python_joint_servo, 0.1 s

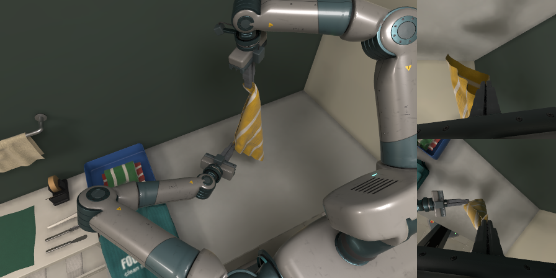R joints 139 12 -114 79 -52 96 28, 592 -73 567, 9 -18 -98, 46 -86 21, 2. L joints 92 39 -120 131 -19 -41 -75, 577 -16 259, 58 -76 -29, 79 61 0, 2. Torso joints 785. Base. Camera 47 305 1119, 56 -23 -79, -42 -91 -4
right.servo_j([2.427, 0.202, -1.996, 1.375, -0.904, 1.684, 0.489])
right.gripper.move(0.002)
left.servo_j([1.599, 0.683, -2.095, 2.289, -0.334, -0.714, -1.307])
left.gripper.move(0.002)
torso.move(0.785)
base.move(0.000, 0.000, 0.000)

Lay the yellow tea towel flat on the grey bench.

right.servo_j([2.432, 0.230, -1.993, 1.410, -0.915, 1.663, 0.487])
right.gripper.move(0.004)
left.servo_j([1.646, 0.689, -2.113, 2.280, -0.303, -0.654, -1.316])
left.gripper.move(0.000)
